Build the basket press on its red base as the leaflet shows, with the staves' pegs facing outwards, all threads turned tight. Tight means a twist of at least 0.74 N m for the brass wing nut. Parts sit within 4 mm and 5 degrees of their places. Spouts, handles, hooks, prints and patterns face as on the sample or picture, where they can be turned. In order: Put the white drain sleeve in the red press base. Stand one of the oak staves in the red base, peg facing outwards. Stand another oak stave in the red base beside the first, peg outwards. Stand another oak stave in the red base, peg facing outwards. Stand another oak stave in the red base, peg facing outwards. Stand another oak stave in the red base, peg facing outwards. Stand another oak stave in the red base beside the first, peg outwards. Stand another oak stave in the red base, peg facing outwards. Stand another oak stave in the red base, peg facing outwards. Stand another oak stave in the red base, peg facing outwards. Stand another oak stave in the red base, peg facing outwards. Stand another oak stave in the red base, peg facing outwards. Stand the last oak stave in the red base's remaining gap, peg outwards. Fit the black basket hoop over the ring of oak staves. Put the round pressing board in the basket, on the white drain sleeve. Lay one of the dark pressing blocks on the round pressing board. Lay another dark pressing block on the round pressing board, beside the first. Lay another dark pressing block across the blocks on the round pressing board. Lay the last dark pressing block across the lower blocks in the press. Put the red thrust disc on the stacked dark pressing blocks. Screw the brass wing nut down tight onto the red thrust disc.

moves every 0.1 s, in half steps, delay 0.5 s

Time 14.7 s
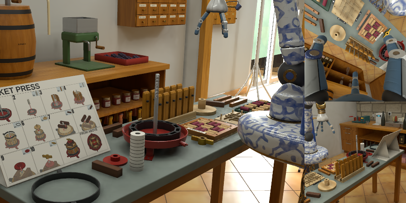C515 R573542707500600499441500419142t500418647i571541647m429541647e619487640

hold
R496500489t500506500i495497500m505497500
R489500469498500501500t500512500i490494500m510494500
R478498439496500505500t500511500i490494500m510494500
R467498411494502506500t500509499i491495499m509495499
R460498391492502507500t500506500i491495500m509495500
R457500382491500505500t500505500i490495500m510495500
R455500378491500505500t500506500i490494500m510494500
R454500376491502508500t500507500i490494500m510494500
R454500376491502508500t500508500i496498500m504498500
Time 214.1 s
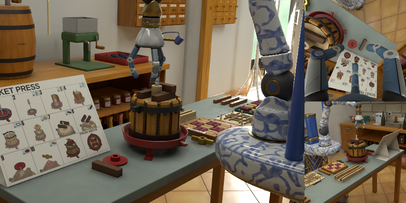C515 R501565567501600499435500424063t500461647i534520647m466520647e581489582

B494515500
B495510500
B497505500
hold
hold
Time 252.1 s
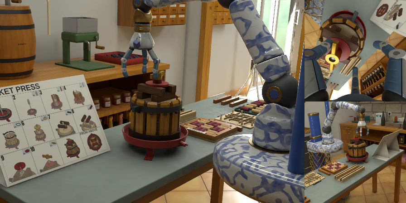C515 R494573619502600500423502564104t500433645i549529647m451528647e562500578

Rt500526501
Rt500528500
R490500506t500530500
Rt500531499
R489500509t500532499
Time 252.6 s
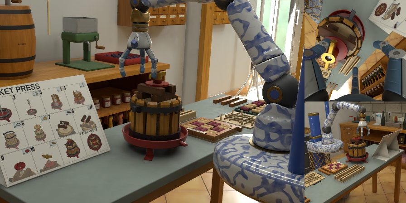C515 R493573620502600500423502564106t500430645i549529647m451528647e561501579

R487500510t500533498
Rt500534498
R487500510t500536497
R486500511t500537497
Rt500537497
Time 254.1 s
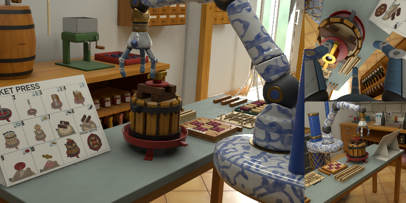C515 R493573620502600499423502564103t500437646i550529647m450529647e560501579

R520408491500500500500t500487500
R531412482t500479500
R529430483t500481500
R518454487t500488499
R509478495
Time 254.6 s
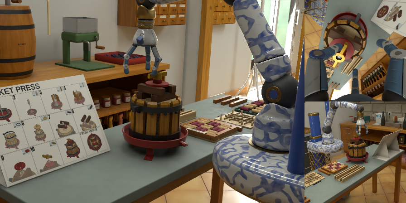C515 R498568618501600500424501565099t500458648i557533647m443533647e566496575

hold
hold
hold
hold
hold
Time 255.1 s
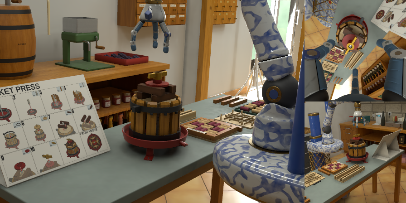C515 R504548614501600500424501565114t500436647i557533647m443533647e572493571

R500502500
hold
hold
hold
hold
hold
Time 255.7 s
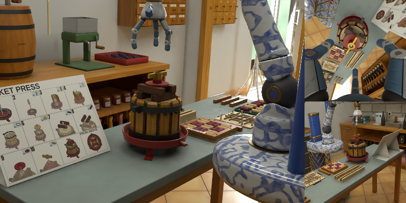C515 R504547614501600500424501565115t500435647i557533647m443533647e572492571

hold
hold
hold
hold
hold
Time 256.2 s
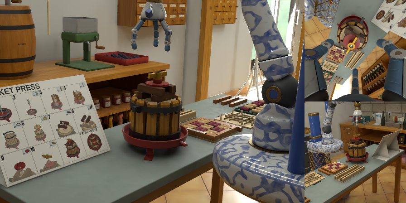C515 R504547614501600500424501565115t500435647i557533647m443533647e572492571

hold
hold
hold
hold
hold
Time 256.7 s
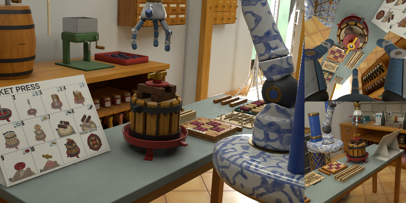C515 R504547614501600500424501565115t500435647i557533647m443533647e572492571

done
